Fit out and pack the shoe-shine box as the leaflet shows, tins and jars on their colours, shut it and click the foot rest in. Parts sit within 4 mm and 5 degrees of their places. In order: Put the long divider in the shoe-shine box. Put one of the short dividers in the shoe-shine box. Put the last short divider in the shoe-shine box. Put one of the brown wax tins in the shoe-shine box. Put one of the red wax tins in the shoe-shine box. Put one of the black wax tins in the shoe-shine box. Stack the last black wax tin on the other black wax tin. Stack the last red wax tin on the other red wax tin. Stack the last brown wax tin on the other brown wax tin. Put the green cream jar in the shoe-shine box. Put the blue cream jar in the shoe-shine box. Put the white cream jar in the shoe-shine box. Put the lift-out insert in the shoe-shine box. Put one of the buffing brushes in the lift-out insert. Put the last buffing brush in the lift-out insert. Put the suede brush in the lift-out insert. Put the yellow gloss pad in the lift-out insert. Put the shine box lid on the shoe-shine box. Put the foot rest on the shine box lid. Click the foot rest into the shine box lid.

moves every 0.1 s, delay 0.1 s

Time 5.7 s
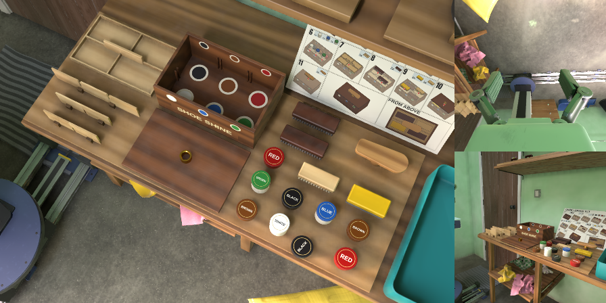C568 R446726207500600500452500412096e428677222

hold
R499501507
R497504517
R494507533
R490511549
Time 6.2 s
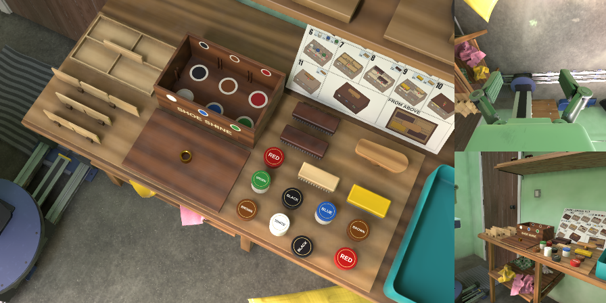C568 R446727210500600500452500412096e428677224

R488513560
R487515566
R486515568
R486515568
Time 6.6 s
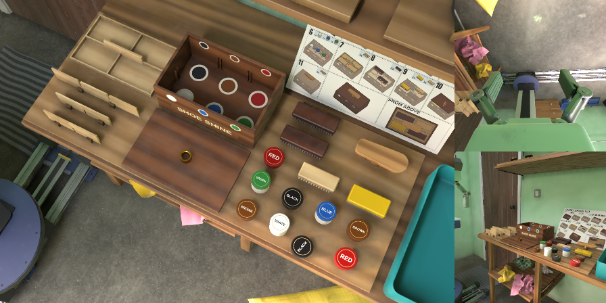C568 R443731230500600500452500412096e424681241

R486515568
R487515568500499500460
R487516568501499500460
R486515568501499500460
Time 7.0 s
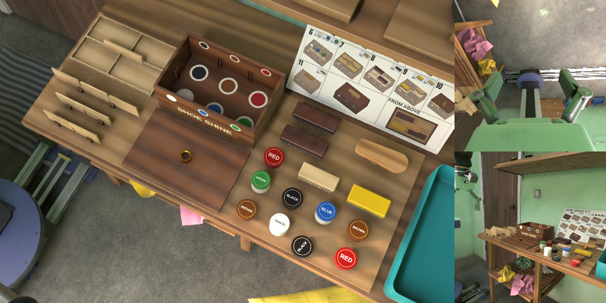C568 R439736252500600499452499412096e419686262

R486515568501500500460
R486515569500500500460
R487515569500500500471
R487515569
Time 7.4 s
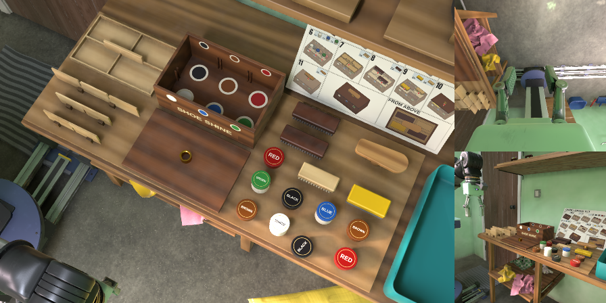C568 R435741273500600500452500412053e414691283

R486515568
R486515568
R486515568
R487515568
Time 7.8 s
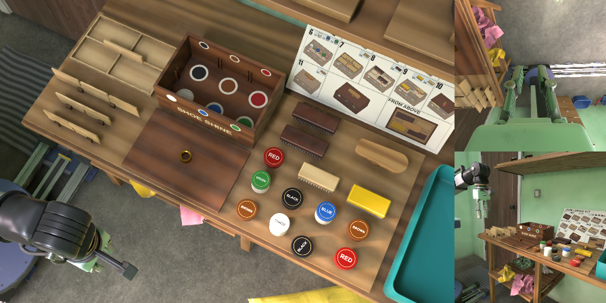C568 R431746296500600499452499412027e409696303

R487515569
R486515569501499500500
R486516569
R486516568
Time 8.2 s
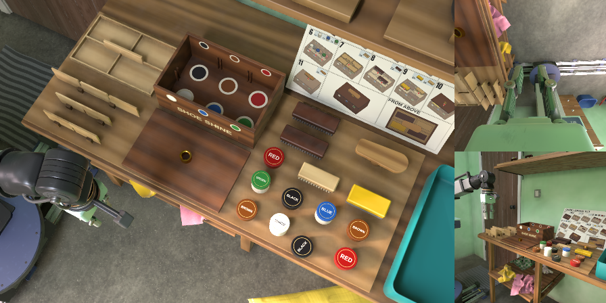C568 R427751322500600499453500412027e404701323

R486515568
R486515568
R486515568
R487515568
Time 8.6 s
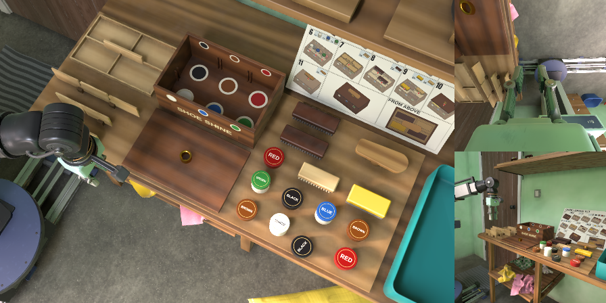C568 R423757345500600499453500412027e399706343

R487515568
R487515569
R486515569
R486515568
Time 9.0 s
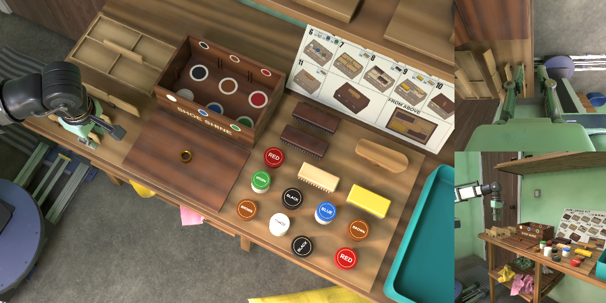C568 R419762368500600499453500412027e396710362

R486516568
R486517568
R487518567
R488518565501499500500
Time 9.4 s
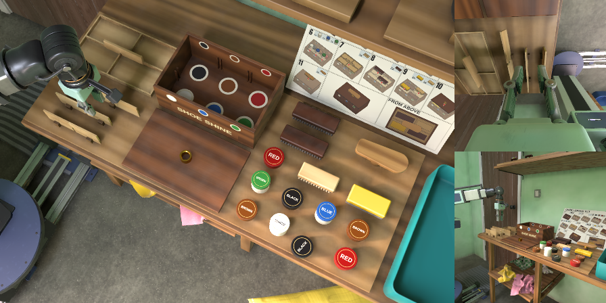C568 R415767390500600499453500412027e392714381

R489516556
R491512544
R494508528
R497504515
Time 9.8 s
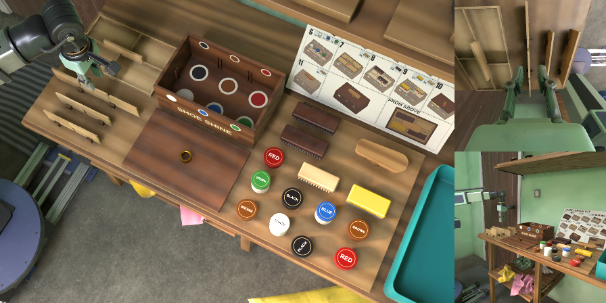C568 R412772408500600500454500411027e390719397

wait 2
R500500500
hold
R499502500
R494508500
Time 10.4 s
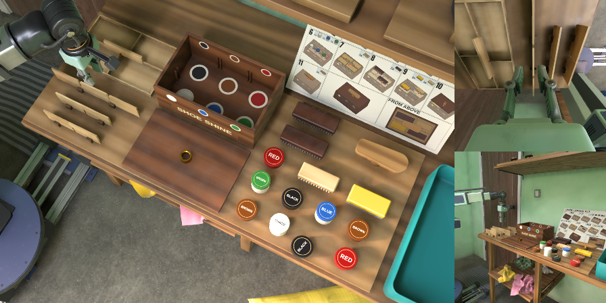C568 R412773411500600500454500411027e390720400

R489517501
R487527501
R488534501
R492537500
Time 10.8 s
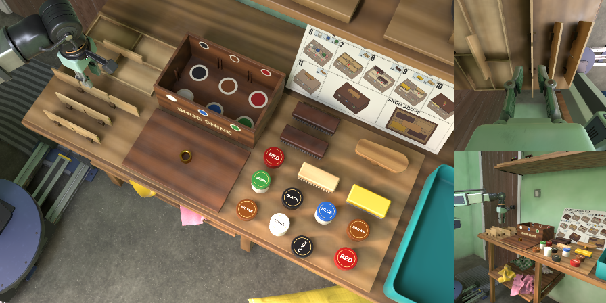C568 R409777411500600500454500411027e387723400

R496536500
R499532500
R499526500
R500516500
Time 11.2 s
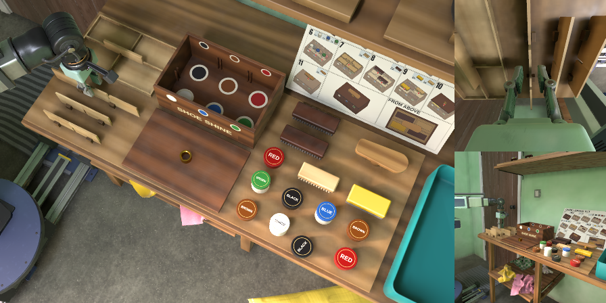C568 R407790411500600500454500411027e385733400

hold
hold
R500500500500500500474
hold
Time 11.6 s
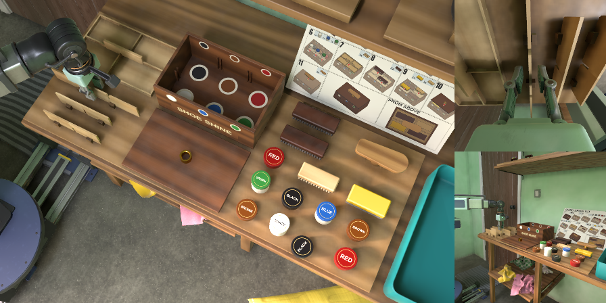C568 R407794411500600500454500411027e385737400

hold
R500501500
hold
hold
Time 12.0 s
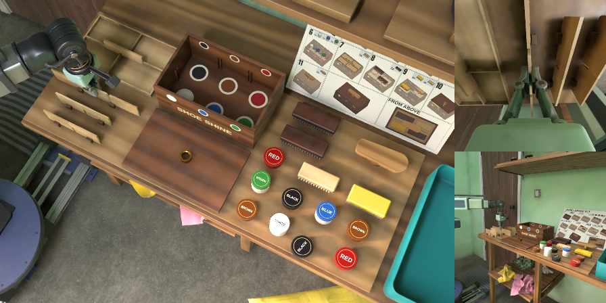C568 R407794411500600500454500411003e385737400

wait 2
R500489500
R500476500
R501458500
R504446500
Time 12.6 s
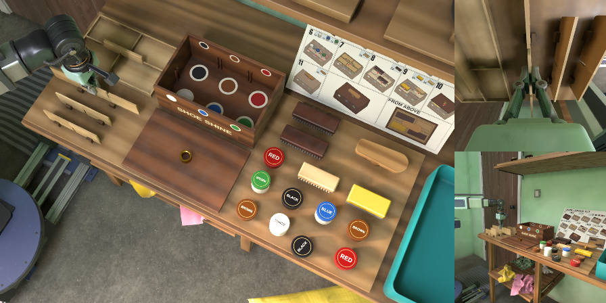C568 R407789411500600500454500411003e385734400

R512440499
R522440499499499500500
R538449499499498500500
R552460499499497501500
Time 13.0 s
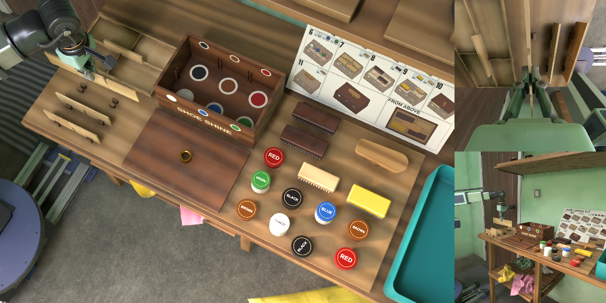C568 R412770411500600500454500411003e388719400

R563475499500496501500
R570486498500495500500
R572494498500495500500
R574497498500495499500
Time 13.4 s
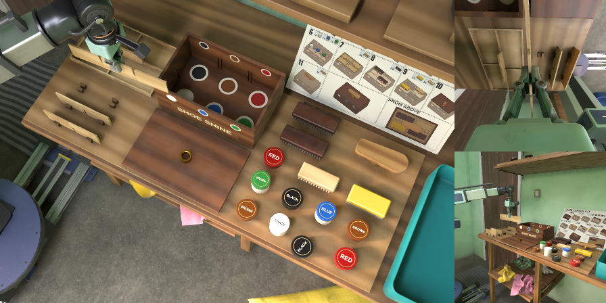C568 R432761410499600500459500409003e407710400

R574499498500496499500
R574500498500496499500
R573500498500496500500
R573501498500495500500
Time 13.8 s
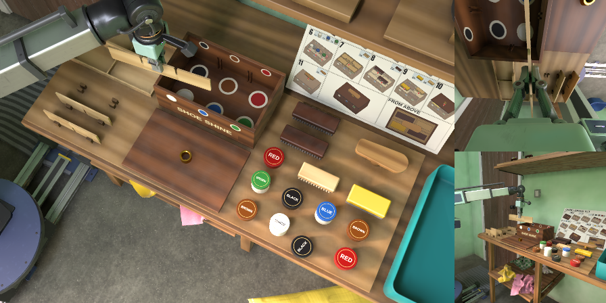C568 R454761409500600500463500407003e431708401

R571503498500495500500
R568506498500496499500
R556508498500497499500
R542507499
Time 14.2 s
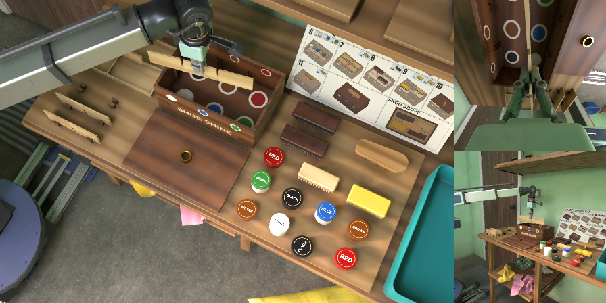C568 R480762407499600500468500405003e454709400

R524505499
R511502499500499500500
hold
hold
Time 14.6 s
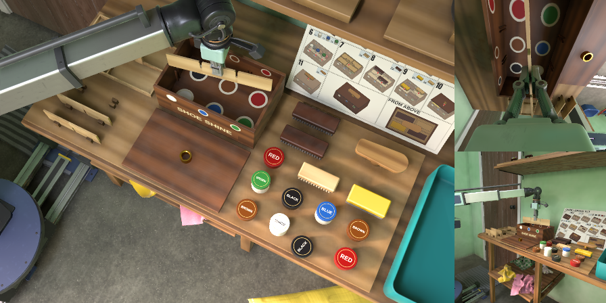C568 R489764407500600500469500405003e465710400

hold
R500506500
R500513500500501499500
R500518500500504499500
R500518500500506499500
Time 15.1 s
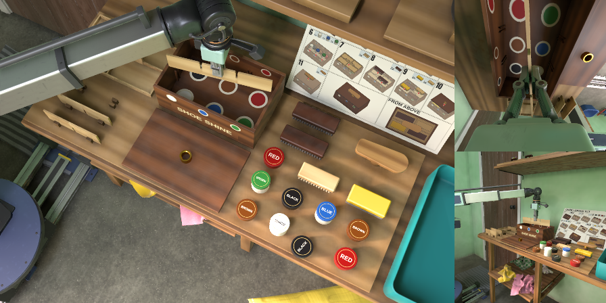C568 R488765407500600500470500405003e465712400

R500516500501509500500
R500515500501510500500
R500514500500511500500
R500514500500510500500
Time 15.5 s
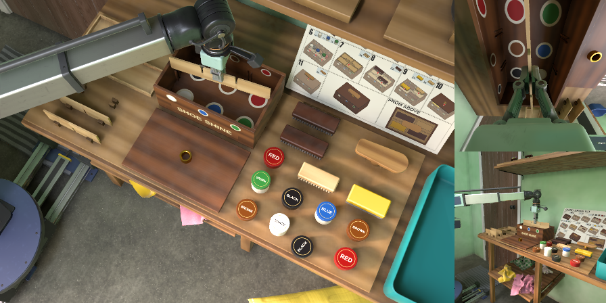C568 R489771407500600500461501408003e464717400

R500515500500507500500
R500517500
R500519499
R500522500
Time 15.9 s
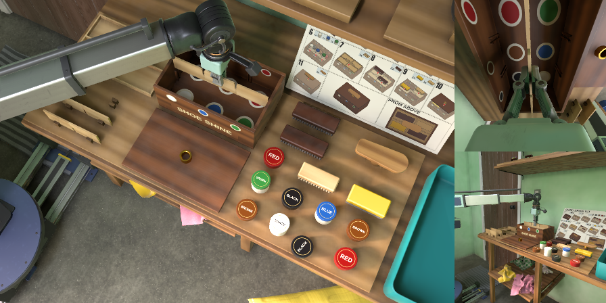C568 R489776407500600500453501412003e464721400

R500527500
R500532500
R500533500
R500528500
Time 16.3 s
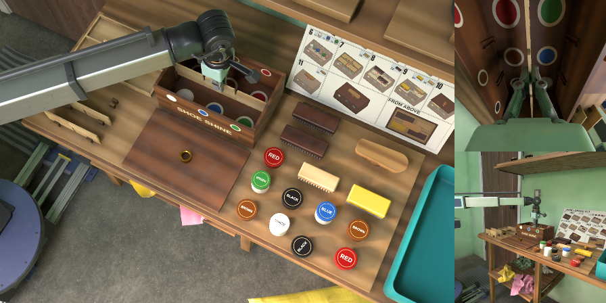C568 R489785407500600500453501412003e464729399

R500519500
hold
hold
hold
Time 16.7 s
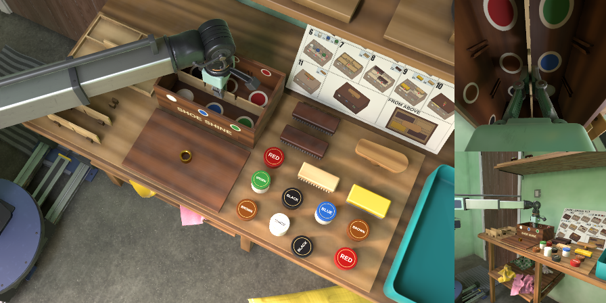C568 R489792407500600501453501412003e464735399

R500503500500500500510
R500503500500500500508
hold
hold
hold
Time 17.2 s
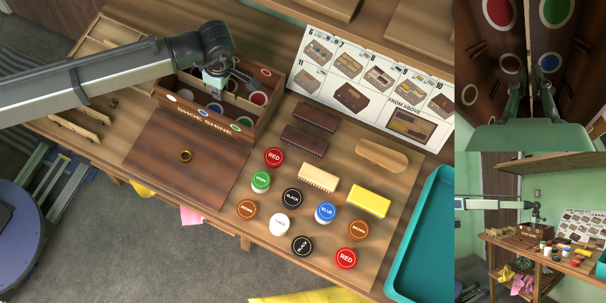C568 R489792407500600501453501412014e464736399

hold
R501495500
R501486500
R500474500
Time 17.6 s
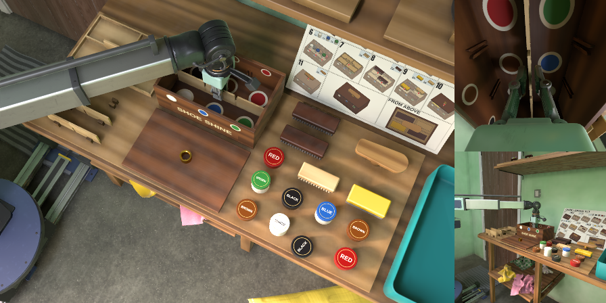C568 R489792407500600501453501412014e464736399

R500464500
R499454500
R498445500
R490444499
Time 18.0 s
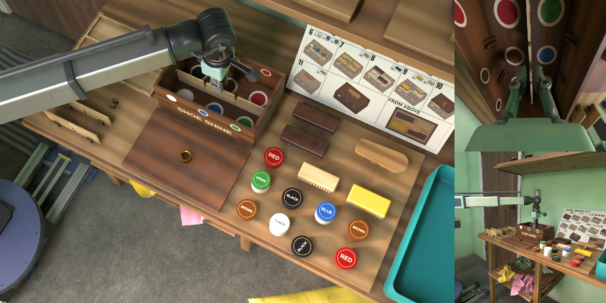C568 R489779407501600501453501412014e464726399

R477451497
R461469494
R445487491
R435502489500500500512
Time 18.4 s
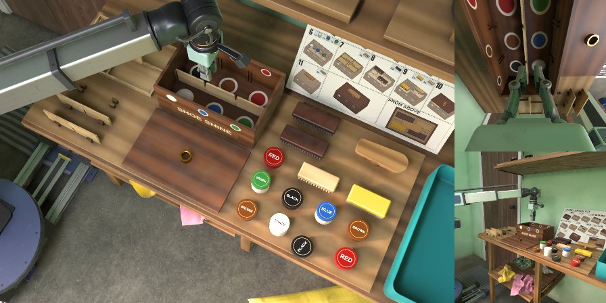C568 R480764406501600501453501412014e458712399

R429510489
R428512489
R428513490
R428513489
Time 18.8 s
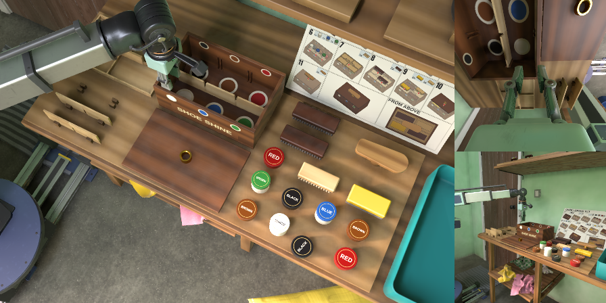C568 R457767403501600501453501412026e436713395

R428513489
R428513489
R428514489
R430517490
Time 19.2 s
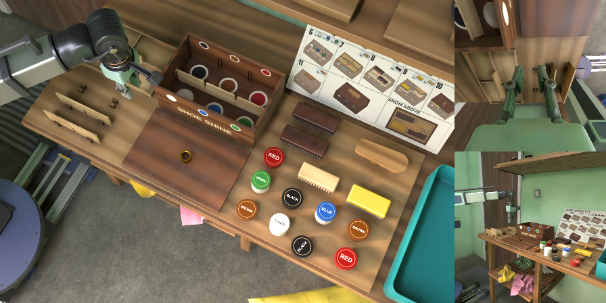C568 R433772400501600501453501412026e412718392

R432521490499500501500
R442523491
R455522493
R471516495
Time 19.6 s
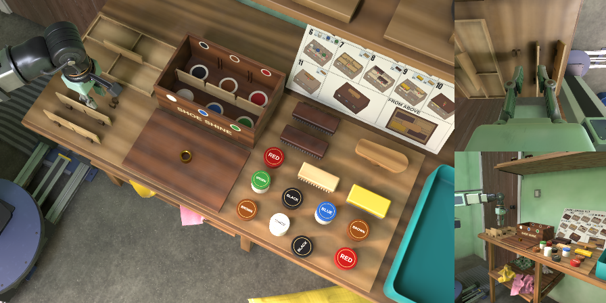C568 R411778397501600500453500412026e390723388

R485509497
hold
hold
hold
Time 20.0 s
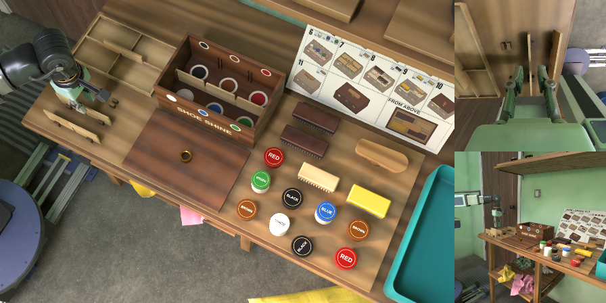C568 R406782396500600500453500412026e382727387

R500507500
R500515500
R500523501
R500527501
R499526501
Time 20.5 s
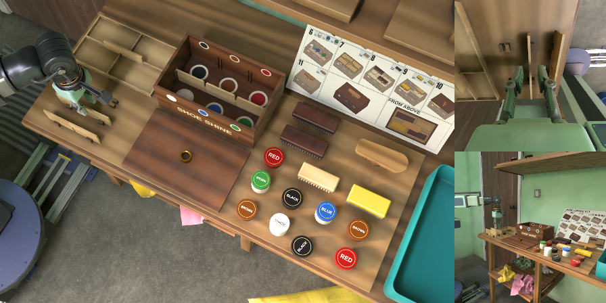C568 R406786396500600500453500412026e383730387

R499522500
R499514500
hold
hold
